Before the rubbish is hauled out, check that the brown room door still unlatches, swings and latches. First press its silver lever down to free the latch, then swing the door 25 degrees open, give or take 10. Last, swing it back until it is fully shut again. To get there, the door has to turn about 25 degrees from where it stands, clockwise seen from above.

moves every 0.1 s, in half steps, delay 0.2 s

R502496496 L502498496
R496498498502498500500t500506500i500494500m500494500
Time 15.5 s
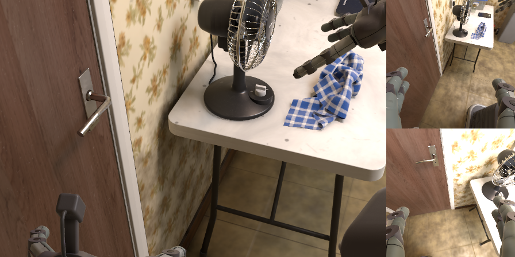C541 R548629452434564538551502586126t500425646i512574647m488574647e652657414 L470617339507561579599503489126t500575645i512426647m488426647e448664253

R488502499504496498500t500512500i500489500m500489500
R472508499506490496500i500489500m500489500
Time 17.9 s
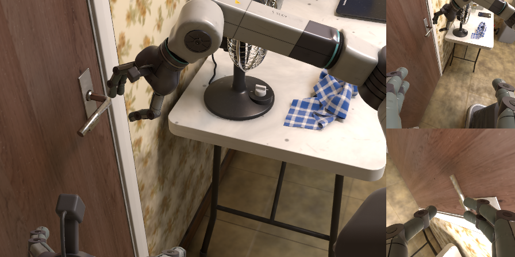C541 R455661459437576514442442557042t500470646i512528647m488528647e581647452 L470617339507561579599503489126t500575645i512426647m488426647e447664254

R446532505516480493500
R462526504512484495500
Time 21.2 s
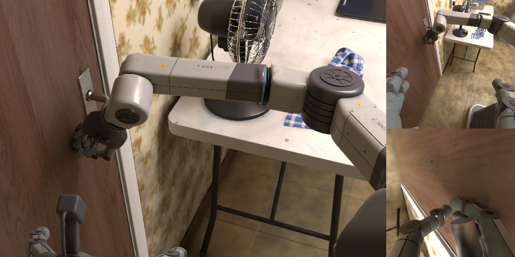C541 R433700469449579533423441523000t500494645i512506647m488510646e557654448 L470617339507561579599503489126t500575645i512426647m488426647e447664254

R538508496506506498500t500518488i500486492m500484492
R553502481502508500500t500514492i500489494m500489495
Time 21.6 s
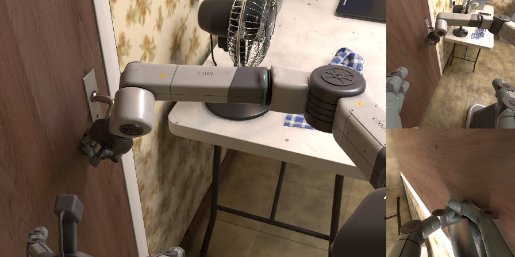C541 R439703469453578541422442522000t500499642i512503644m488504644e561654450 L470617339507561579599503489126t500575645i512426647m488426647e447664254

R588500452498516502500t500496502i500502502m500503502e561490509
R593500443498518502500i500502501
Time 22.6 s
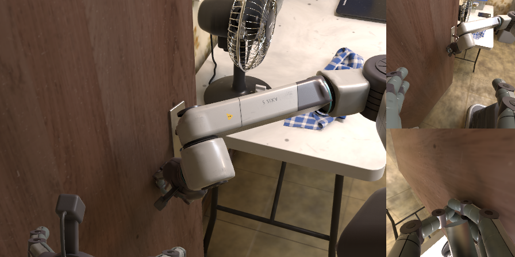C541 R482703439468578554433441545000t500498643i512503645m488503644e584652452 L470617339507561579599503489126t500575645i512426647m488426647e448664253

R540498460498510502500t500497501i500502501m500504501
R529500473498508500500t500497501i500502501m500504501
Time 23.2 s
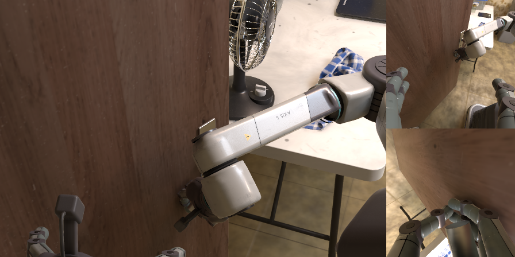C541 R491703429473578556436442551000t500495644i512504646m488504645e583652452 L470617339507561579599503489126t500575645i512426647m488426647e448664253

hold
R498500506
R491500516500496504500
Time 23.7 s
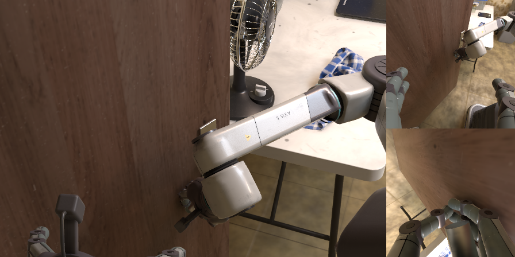C541 R491703429472578556436442551000t500495644i512504646m488504645e583652452 L470617339507561579599503489126t500575645i512426647m488426647e448664253

R460500548500490502500m500502501e502496500
R451500559500486502500e500494500
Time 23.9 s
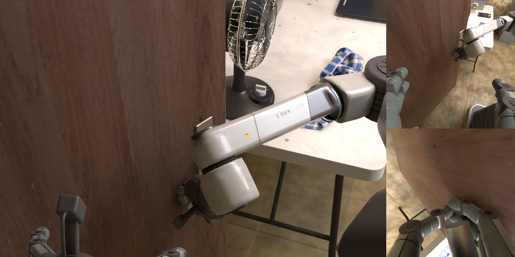C541 R488703432471578555436441549000t500495644i512504646m488504645e584652452 L470617339507561579599503489126t500575645i512426647m488426647e448664253

R439500565500484504500t500501500
R431500570500482504500
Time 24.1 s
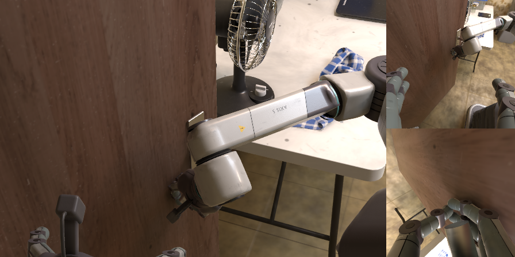C541 R483703437469578554433442546000t500495644i512504645m488504645e584651452 L470617339507561579599503489126t500575645i512426647m488426647e448664253

R423498572500482504500
R421498570500482502500
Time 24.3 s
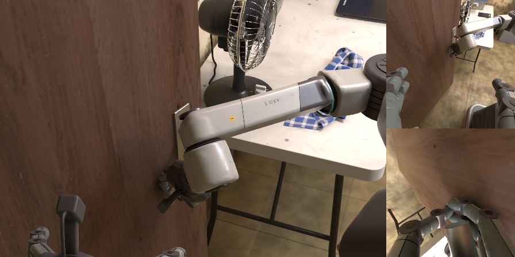C541 R476703444466578552431441543000t500495644i512504645m488504645e582651452 L470617339507561579599503489126t500575645i512426647m488426647e448664253

R419498566500480504500i500501500
R417498564500480504500
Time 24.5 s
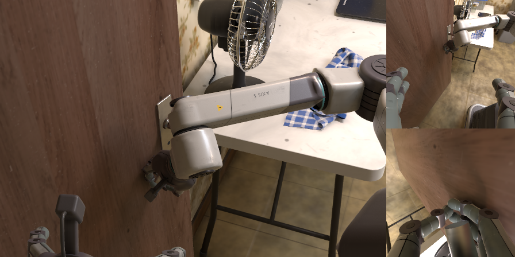C541 R468703451463578549428442538000t500495644i512504645m488504645e578652452 L470617339507561579599503489126t500575645i512426647m488426647e448664253

R421498558500482504500
R425498554502484504500
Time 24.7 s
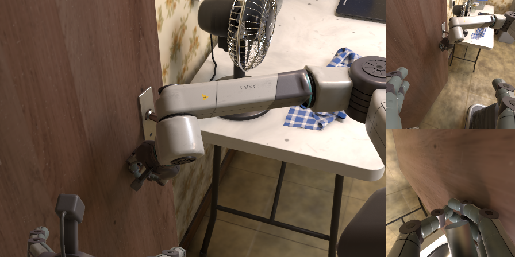C541 R459703458459579546426442533000t500496644i512504646m488504645e573652451 L470617339507561579599503489126t500575645i512426647m488426647e448664253

R436498543500486504500e454500492
R446498535500488504500
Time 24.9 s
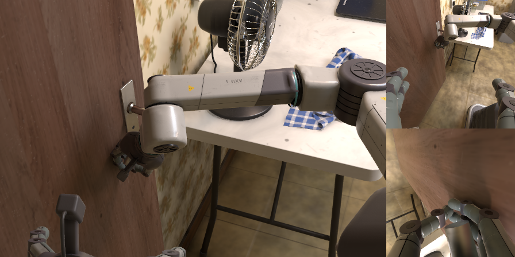C541 R450703463457579544424442528000t500496644i512504645m488504645e568653451 L470617339507561579599503489126t500575645i512426647m488426647e448664253

R457498528500490506500
R465498524500492506500
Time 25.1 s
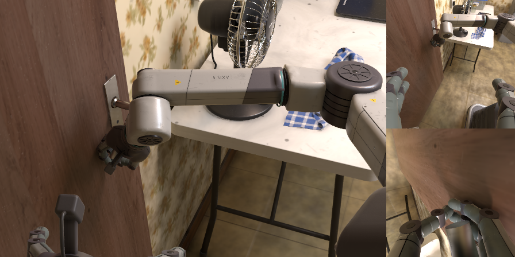C541 R443703467455579542422442525000t500496644i512504645m488505645e563653450 L470617339507561579599503489126t500575645i512426647m488426647e448664253

R469498520500494504500
R471496517500494504500
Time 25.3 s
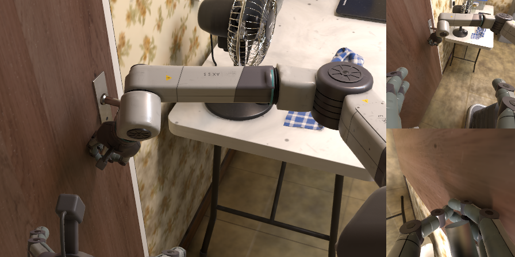C541 R438703470453579540422442522000t500496644i512504645m488504645e560653449 L470617339507561579599503489126t500575645i512426647m488426647e448664253

R475494511496496506500
R480488501492498508500
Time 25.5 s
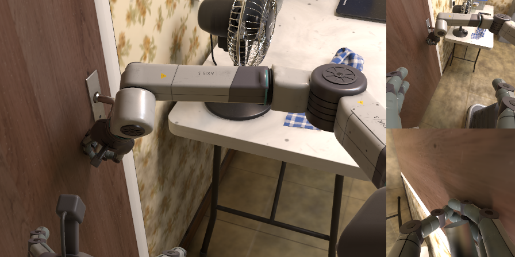C541 R436703471453579540421442521000t500496644i512504645m488504645e558653449 L470617339507561579599503489126t500575645i512426647m488426647e448664253

R487480489486498509500
R487472481483498511500t500501500i500502501
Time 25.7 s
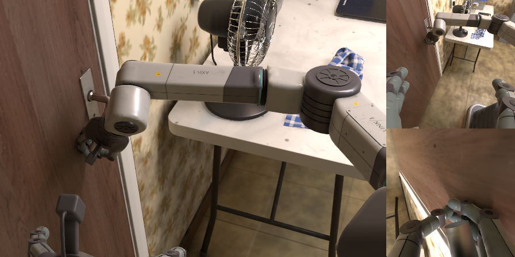C541 R432703472452579538421442521000t500495644i512503645m488503645e556654448 L470617339507561579599503489126t500575645i512426647m488426647e448664253

R487466477477500513500
R487460475475500515500
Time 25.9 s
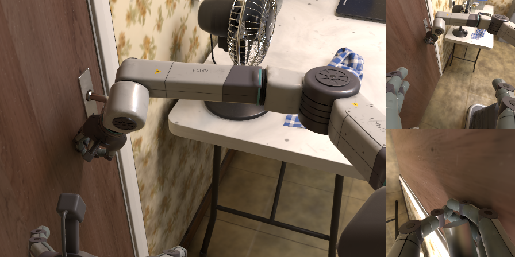C541 R432701471450579534423441523000t500495644i512502645m488503644e556654448 L470617339507561579599503489126t500575645i512426647m488426647e448664253

R489456475473498515500 L500498498
R493450476473498513500
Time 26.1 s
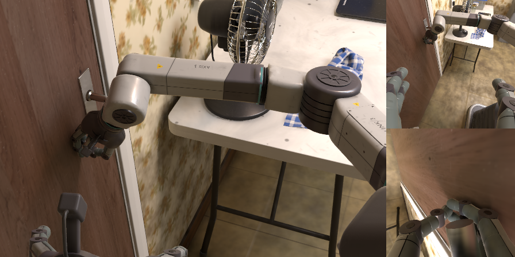C541 R431698468447580527425440529000t500494645i512502645m488502644e556654448 L470617339507561579599503489126t500575645i512426647m488426647e448664253

R503444482479500511500
R515440485486500509500i500501500m500502501
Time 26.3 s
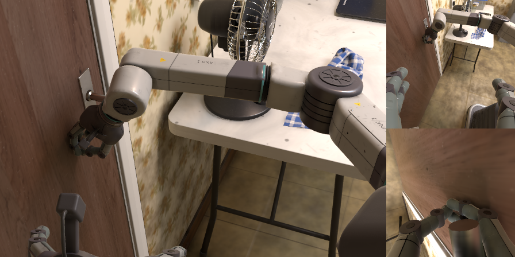C541 R430694466443580519428440534000t500494645i512502645m488503645e557654448 L470617339507561579599503489126t500575645i512426647m488426647e448664253

R523444489t500501500
R528456493t500501500
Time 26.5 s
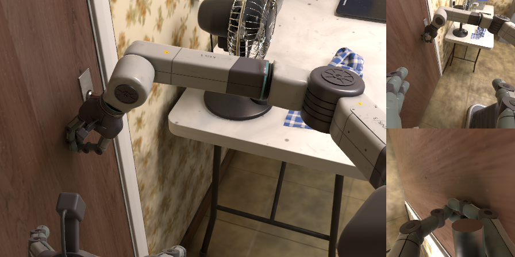C541 R430688464440579514430440538000t500495644i512504646m488505645e559653449 L470617339507561579599503489126t500575645i512426647m488426647e448664253

R522468495502500500500 L502498496
R514478495
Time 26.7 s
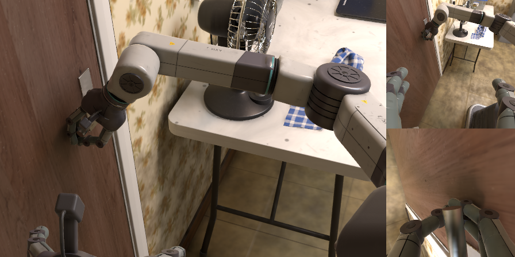C541 R432685463439579513430440539000t500496644i512504646m488505646e561653449 L470617339507561579599503489126t500575645i512426647m488426647e448664253

R506488496
hold
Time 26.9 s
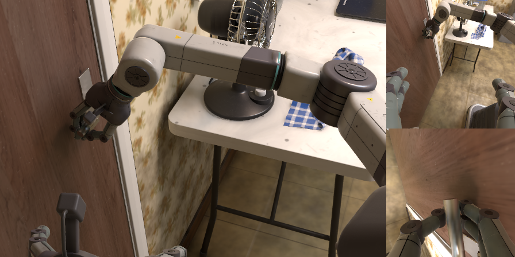C541 R435681463439578513430440539000t500496644i512505646m488505646e563651450 L470617339507561579599503489126t500575645i512426647m488426647e448664253

hold
hold
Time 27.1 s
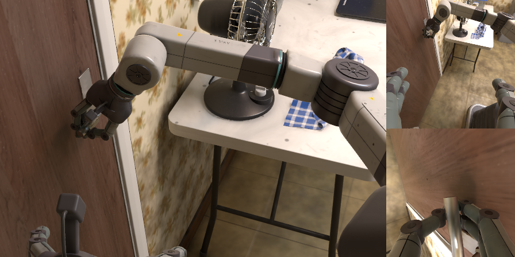C541 R435680463440579513430440539000t500496644i512505646m488505646e563651450 L470617339507561579599503489126t500575645i512426647m488426647e448664253

R508490494500500498500
R514480491t500494501i500505501m500506501
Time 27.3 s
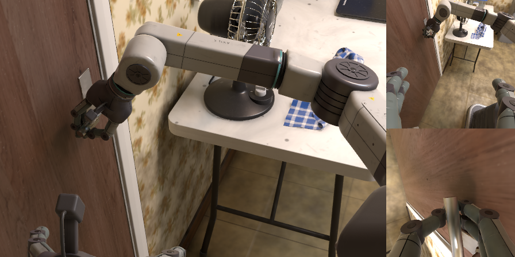C541 R435680463440579513430440539000t500496644i512505646m488505646e563651450 L470617339507561579599503489126t500575645i512426647m488426647e448664253

R524468491t500484501i500514501m500515501
R533456488t500476501i500520501m500517501
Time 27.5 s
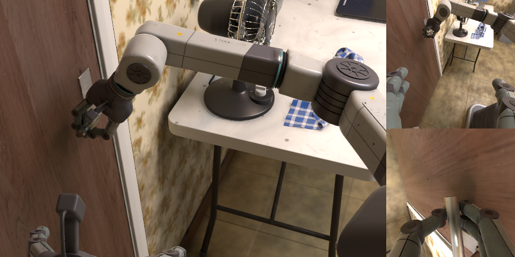C541 R436679463440579513430440539000t500495645i512505646m488506646e564651450 L470617339507561579599503489126t500575645i512426647m488426647e448664253

R549442482t500479500i500515499m500519500
R565434477t500487500i500515498m500513500
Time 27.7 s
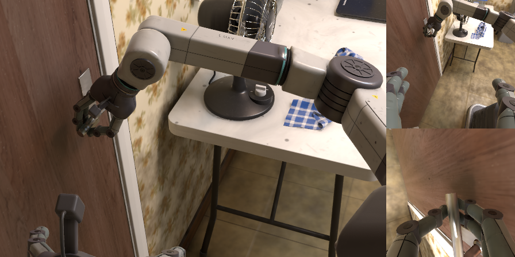C541 R439675462440579513430440539017t500483646i512518648m488516647e566650451 L470617339507561579599503489126t500575645i512426647m488426647e448664253

R577434470i500509500m500508500
R582444462i500505500m500503500
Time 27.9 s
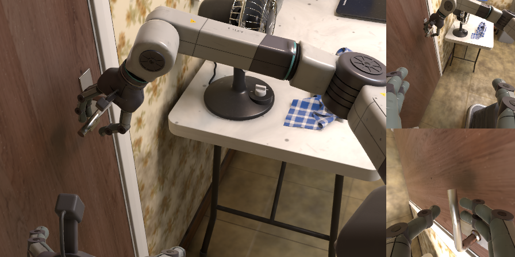C541 R446668460440579513430440539037t500472645i512525646m488526647e572648451 L470617339507561579599503489126t500575645i512426647m488426647e448664253

R584456456
R580466456i500499500
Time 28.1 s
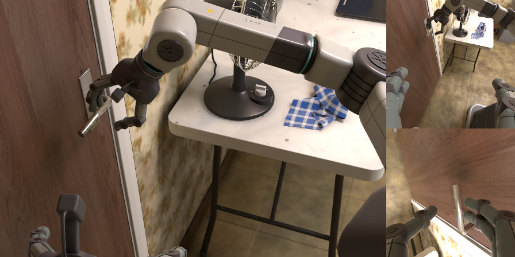C541 R452664457440579514430440539042t500470646i512530646m488529647e575647452 L470617339507561579599503489126t500575645i512426647m488426647e448664253

R566474463
R555476471
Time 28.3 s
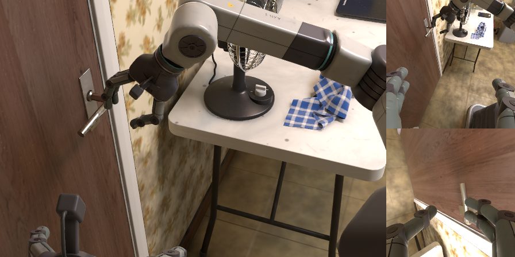C541 R461660453440579514430440539043t500470646i512530646m488529647e582647452 L470617339507561579599503489126t500575645i512426647m488426647e448664253

R537480480
R523484487
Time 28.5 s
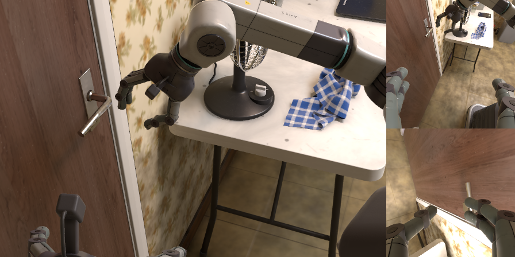C541 R469657449440579514430440539042t500470646i512529646m488529647e590646451 L470617339507561579599503489126t500575645i512426647m488426647e448664253

R512490491
hold
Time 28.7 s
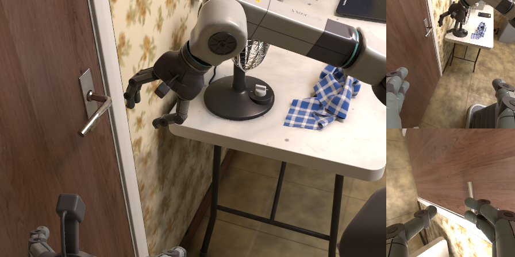C541 R471656448440579513430440539042t500470646i512529646m488529647e592646451 L470617339507561579599503489126t500575645i512426647m488426647e448664253

hold
hold
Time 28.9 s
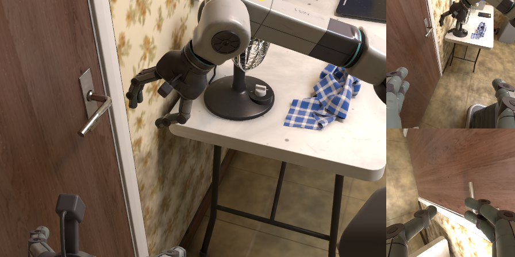C541 R472655447440579513430440539042t500470646i512529646m488529647e593646451 L470617339507561579599503489126t500575645i512426647m488426647e448664253

hold
hold
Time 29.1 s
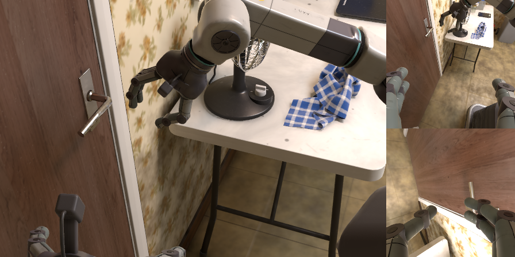C541 R472655447440579513430440539042t500470646i512529646m488529647e592646451 L470617339507561579599503489126t500575645i512426647m488426647e448664253

hold
hold
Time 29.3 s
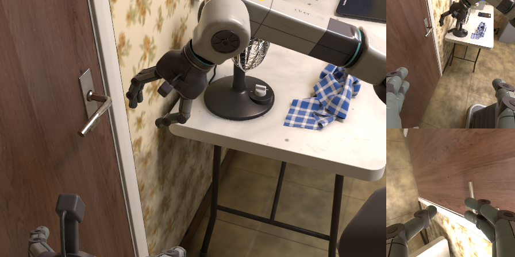C541 R472655447440579513430440539042t500470646i512529646m488529647e592646451 L470617339507561579599503489126t500575645i512426647m488426647e448664253

hold
hold
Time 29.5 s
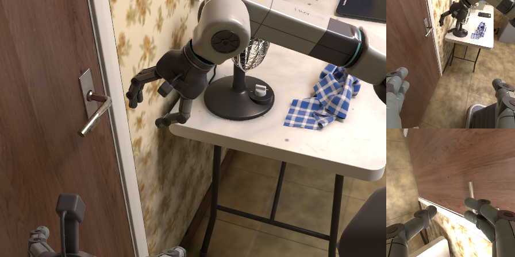C541 R472655447440579513430440539042t500470646i512529646m488529647e592646451 L470617339507561579599503489126t500575645i512426647m488426647e448664253

done
